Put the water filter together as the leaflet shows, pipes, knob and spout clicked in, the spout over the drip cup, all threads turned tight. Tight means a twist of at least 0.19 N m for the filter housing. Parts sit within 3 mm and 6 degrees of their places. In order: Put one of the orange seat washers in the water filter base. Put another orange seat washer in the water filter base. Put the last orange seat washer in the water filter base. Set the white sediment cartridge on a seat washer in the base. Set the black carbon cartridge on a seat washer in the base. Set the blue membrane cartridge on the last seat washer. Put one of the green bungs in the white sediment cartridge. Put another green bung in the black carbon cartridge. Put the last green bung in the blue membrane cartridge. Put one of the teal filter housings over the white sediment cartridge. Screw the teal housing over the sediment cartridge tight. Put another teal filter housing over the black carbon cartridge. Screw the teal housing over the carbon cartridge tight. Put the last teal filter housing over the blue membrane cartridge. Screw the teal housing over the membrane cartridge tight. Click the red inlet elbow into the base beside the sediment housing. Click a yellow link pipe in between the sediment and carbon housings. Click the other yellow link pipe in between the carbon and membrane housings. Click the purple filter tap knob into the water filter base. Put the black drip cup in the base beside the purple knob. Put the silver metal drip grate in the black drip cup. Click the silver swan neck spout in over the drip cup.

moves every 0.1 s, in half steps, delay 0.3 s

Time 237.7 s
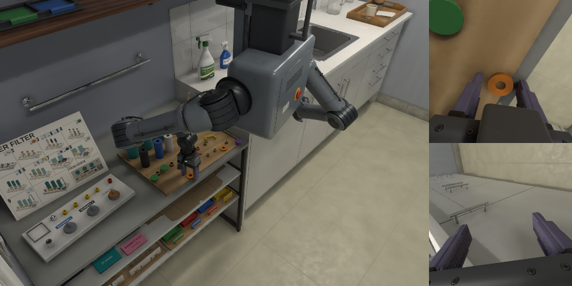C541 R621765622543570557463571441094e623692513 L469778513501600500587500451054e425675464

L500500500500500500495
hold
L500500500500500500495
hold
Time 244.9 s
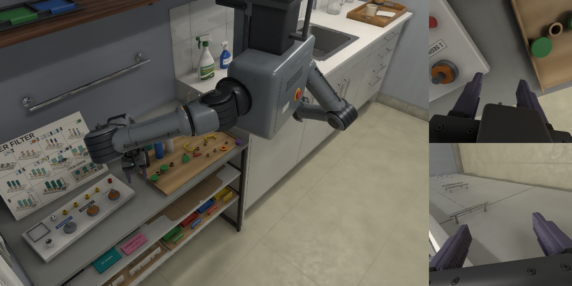C541 R621765622543570557463571441094e623693513 L418759492500600500598500517054e419655428

L586508565500520500500e499516582
L584508565500520500500e505518588
L586508565500518500500
L586508565500518500500
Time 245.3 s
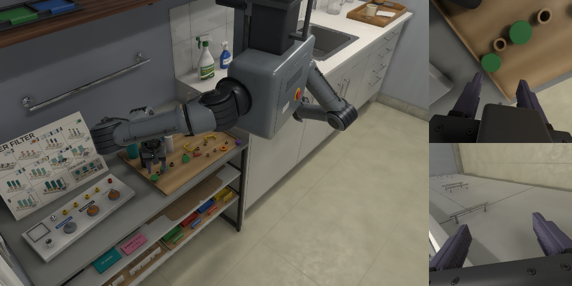C541 R621765622543570557463571441094e623693513 L437761507500600500600500504054e418660444

L586508565500518500500
L584508565500518500500
L586508565500518500500e536504601
L586508565500518500500e543492605
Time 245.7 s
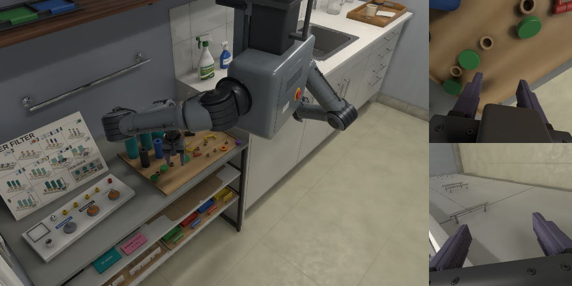C541 R621765622543570557463571441094e623693513 L456763521500600500599500489054e421665464

L584506565500520500500e550498596
L583506563500520500500e557506586
L585508563500518500500e565512579
L586508565500518500500e570514573
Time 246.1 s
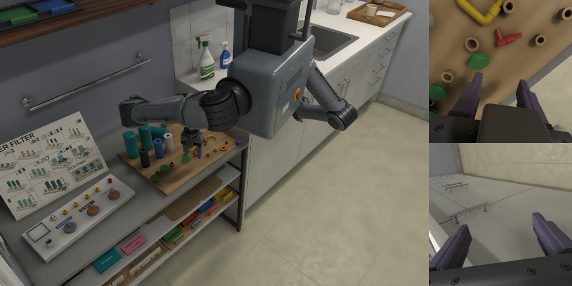C541 R621765622543570557463571441094e623693513 L475765535500600500597500475054e429667486

L586508565500518500500e576512570
L581506562500518500500e577506564
L566506551502514500500e566504549
L547504536502510500500
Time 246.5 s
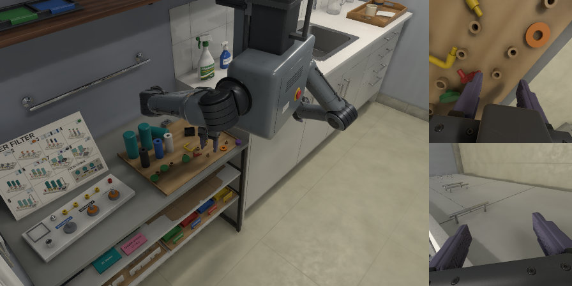C541 R621765622543570557463571441094e623693513 L494767549500600500592500461054e444669504

L524502518
L508500505500502500500
hold
hold
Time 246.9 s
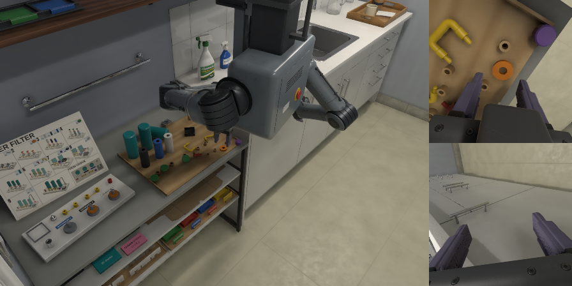C541 R621765622543570557463571441094e623693513 L508768561500600500587500452054e459670515

L496524498
L494546497500500498500
L496548496
L500536500
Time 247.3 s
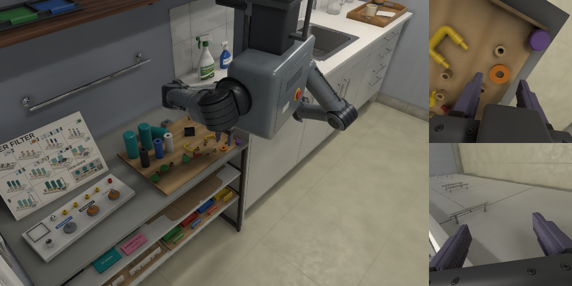C541 R621765622543570557463571441094e623693513 L509768561500600500587500451054e460670516

L500518502e505518494
hold
hold
L500500500502500500495
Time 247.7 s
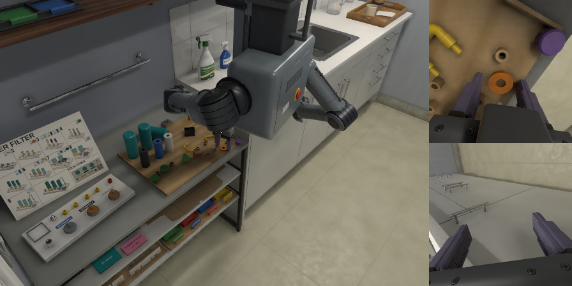C541 R621765622543570557463571441094e623693513 L509777561501600500587499451054e462675515

hold
hold
hold
L500500500500500500495
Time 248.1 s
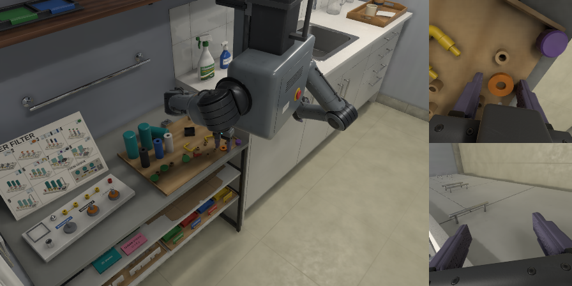C541 R621765622543570557463571441094e623693513 L509778561501600500587500451054e462677514

hold
L500500500500500500495
hold
L500500500500500500495
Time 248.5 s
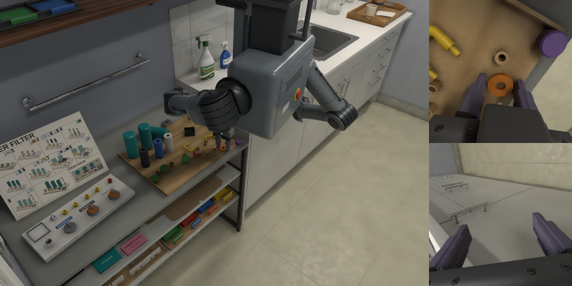C541 R621765622543570557463571441094e623693513 L509778561501600501587500451044e462677514

hold
L500500500500500500495
hold
hold
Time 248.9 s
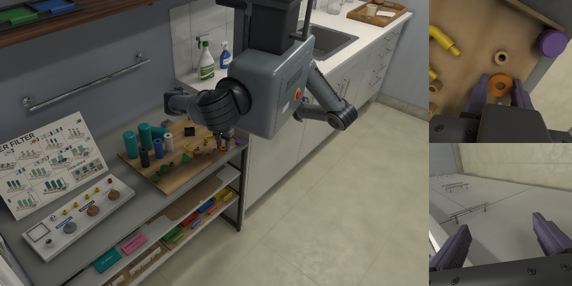C541 R621765622543570557463571441094e623693513 L509778561501600501587500451037e462677514

hold
L496474496
L485452489498498502500
L457458467498492502500
L433476445500486500500
L418488430500482500500e416488435
L414492431500482500500e422486430
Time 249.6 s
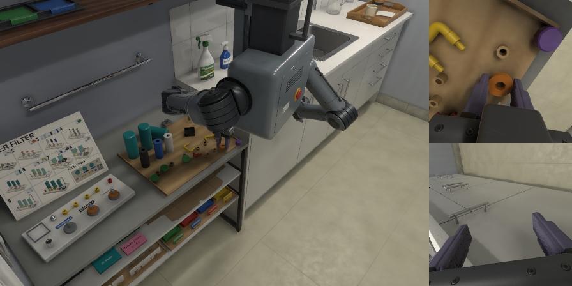C541 R621765622543570557463571441094e623693513 L507772560500600500587500451036e459674513

L416492435500484498500e428486426
L418492432498484500500e433486421
L418492430498484500500e441484417
L418494430500484500500e444482410
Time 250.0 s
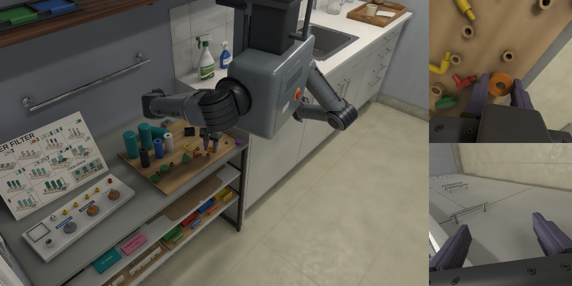C541 R621765622543570557463571440094e623692513 L491769546500600501593501462036e442672500

L416494433500484500500e450478410
L416492433500484500500
L416492433500482500500
L418494432500482500500
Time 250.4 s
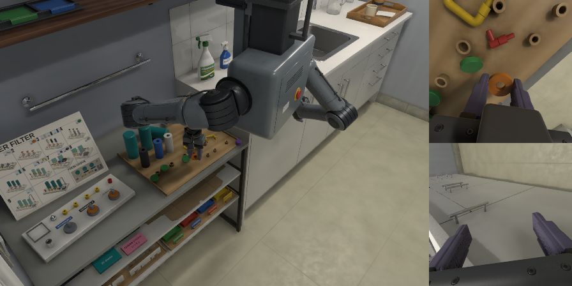C541 R621765622543570557463571440094e623692513 L473767532500600500597500474036e428668481

L418494432498484500500
L418492432498484500500e485470411
L416492433500484500500e491468412
L416492433500484500500
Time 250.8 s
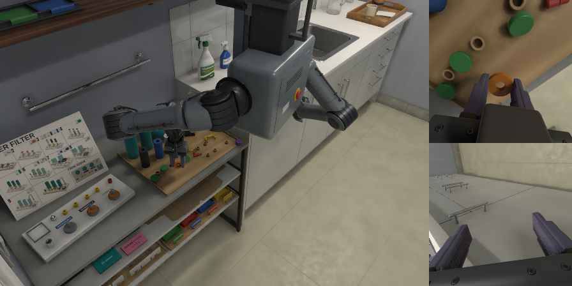C541 R621765622543570557463571440094e623693513 L454765517500600500599500487036e420663460

L418492432500484500500
L416492433500484500500
L416494433500482500500
L418494432500482502500e511478439
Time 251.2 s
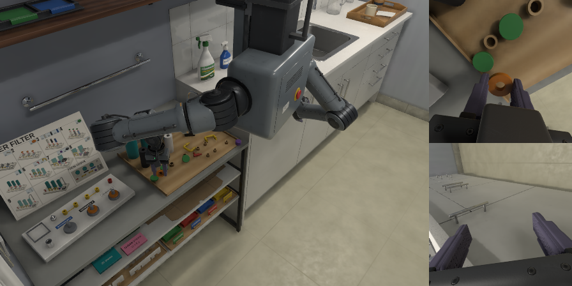C541 R621765622543570557463571440094e623692513 L436763502500600500600500499036e418657441

L418492432500484502500
L416490433500484500500
L416492433500484500500
L416492433500484500500
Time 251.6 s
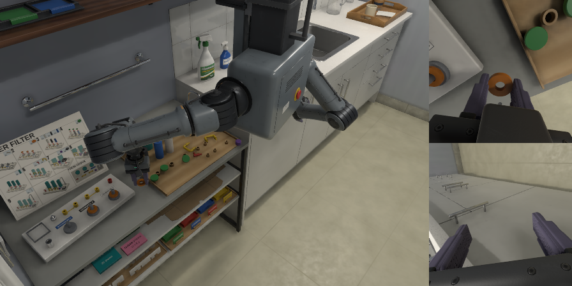C541 R621765622543570557463571440094e623693513 L417762487500600500599500512036e420653425

L418492432500484500500
L416492433498482500500e507488483
L416492435498482502500e502488494
L416492435500484502500e500494498
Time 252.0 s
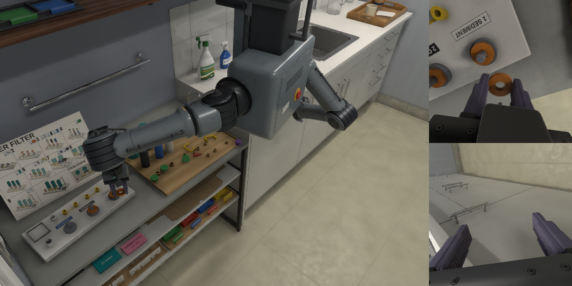C541 R621765622543570557463571440094e623693513 L399760472500600500597500524036e423650415

L418492432500484500500e498500504
L418494430500484500500e493500515
L418492432500484500500e488506525
L423494438498484500500e489514535
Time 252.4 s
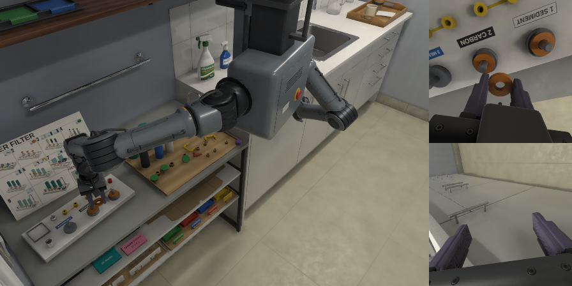C541 R621765622543570557463571440094e623693513 L382758459500600500594500535036e423649413

L442508453498488502500e487520535
L464520471500492502500e489516533
L483518485e496512520
hold
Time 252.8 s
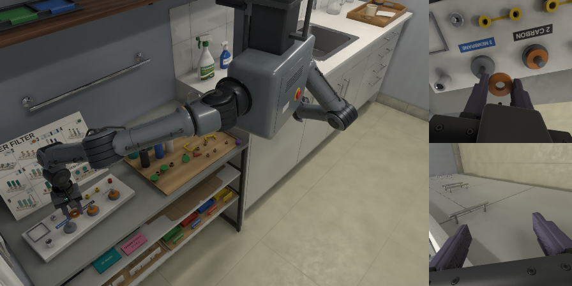C541 R621765622543570557463571440094e623693513 L362757443501600500588499548036e421650418

hold
hold
L500510502
L500524502
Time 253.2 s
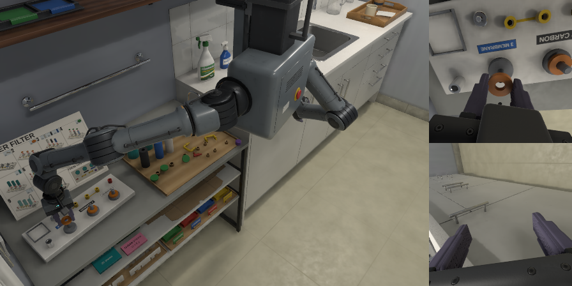C541 R621765622543570557463571441094e623692513 L357760439500600500586500551036e420653423

L500532502
L500534500
L500532500
L500526500
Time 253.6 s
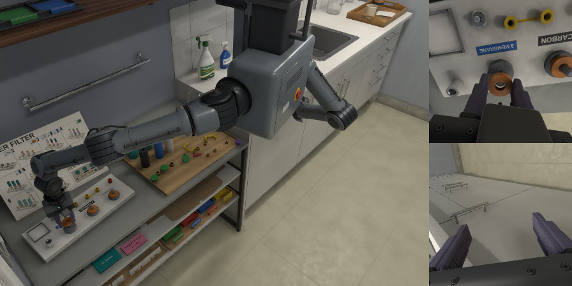C541 R621765622543570557463571441094e623693513 L357763439500600500586500551036e420654424

L500514500500500500500
hold
hold
L500500498500500500518
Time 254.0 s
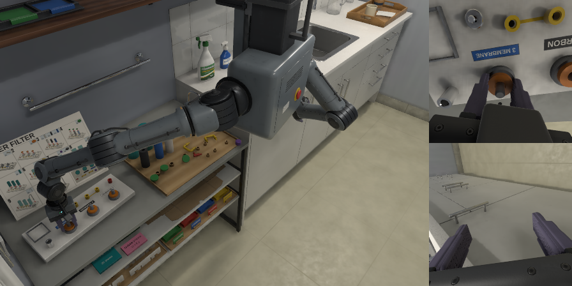C541 R621765622543570557463571441094e623692513 L357769439500600500586500551036e420659428

hold
hold
hold
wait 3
L500500502
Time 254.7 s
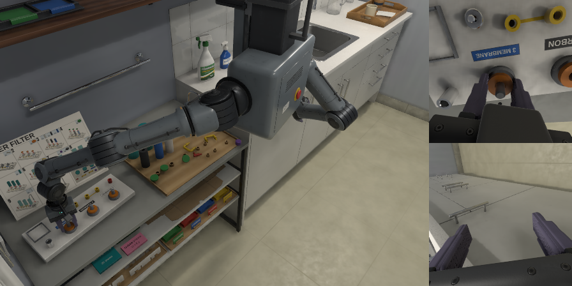C541 R621765622543570557463571441094e623692513 L357769439500600500586500551045e420660428

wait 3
L502472502500502500500
L507444507500504500500
L521432530500508500500
L539440557500512498500
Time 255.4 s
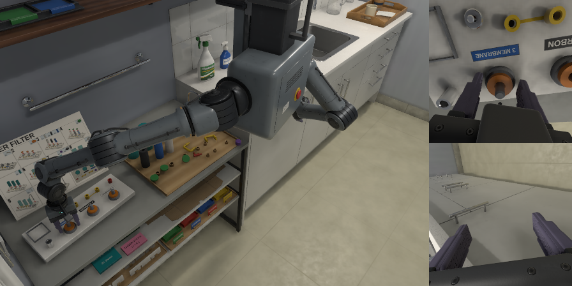C541 R621765622543570557463571441094e623692513 L357769439500600500586500551054e420660428

L552462576500514498500
L559482587500514500500e503480490
L563492589500514500500e496486504
L563494589500514500500
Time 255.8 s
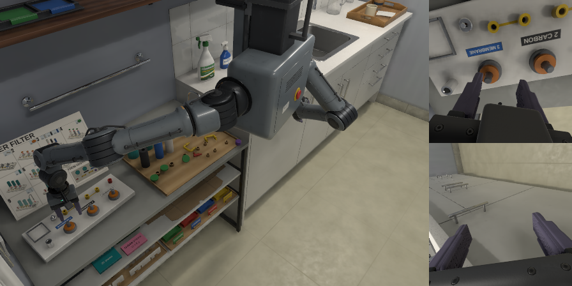C541 R621765622543570557463571440094e623692513 L362756445500600500589500546054e421650419

L561494589500514500500
L564494591500514498500
L563494589500514498500
L561494589502514500500e487498541
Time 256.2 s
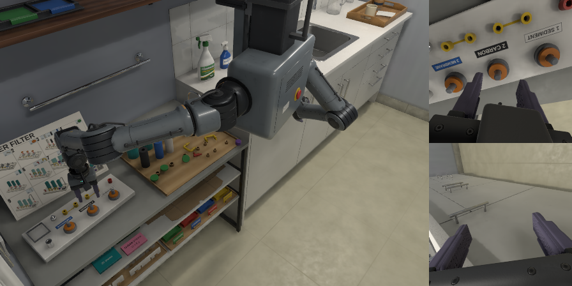C541 R621765622543570557463571441094e623692513 L376753465499600500593501536054e421647419

L563494589500514500500
L561492589500516500500
L564494591500516498500
L563494589500514498500
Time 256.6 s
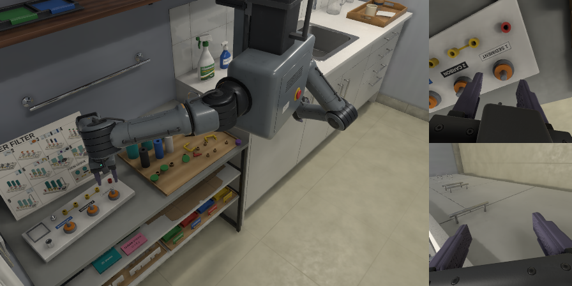C541 R621765622543570557463571441094e623693513 L390752484500600500597500525054e418648427

L561492589500514500500e494500571
L561492589500514500500e496498579
L561492589500514500500e501502580
L563494589500514500500e506508578
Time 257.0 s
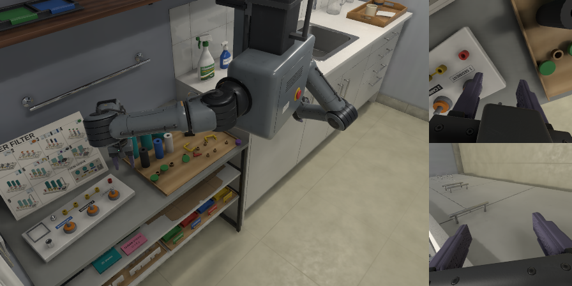C541 R621765622543570557463571441094e623693513 L403750504500600500599500514054e416649440

L563494589500514500500e511504583
L562494591502516498500e515500589
L561494589500516500500
L561492589500514500500
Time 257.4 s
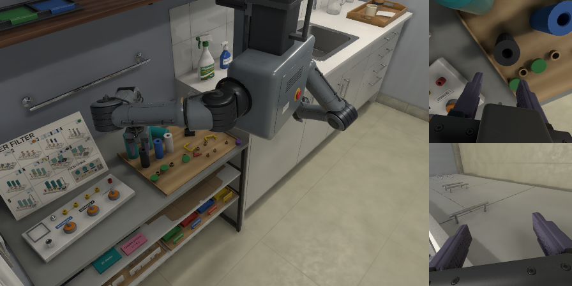C541 R621765622543570557463571441094e623693513 L417749524500600500600500503054e417650457

L563494589500514500500
L559496583500514500500
L545508563500510500500
L527520540502506500500
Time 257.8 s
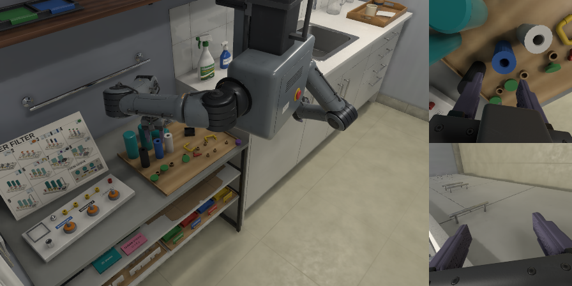C541 R621765622543570557463571441094e623693513 L431747544500600500600500492054e421650477

L511516517
L502506504
hold
hold
